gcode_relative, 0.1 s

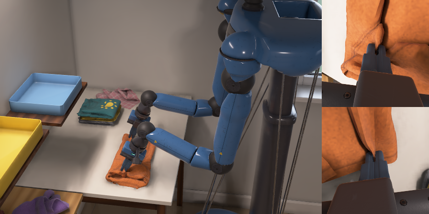R 508 -167 18, 37 -2 -93, 92 -6 38, 3. L 504 90 24, 43 -3 -90, -90 6 -43, 4. Base. Camera 228 1590 1232, 7 -86 -51, -100 -8 0

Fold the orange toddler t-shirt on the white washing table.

T1 G91 G1 X0.0 Y0.0 Z-0.5 A0.0 B0.0 C0.2 S0.5
T2 G91 G1 X-0.2 Y0.0 Z-0.8 A0.0 B0.0 C0.0 S0.7
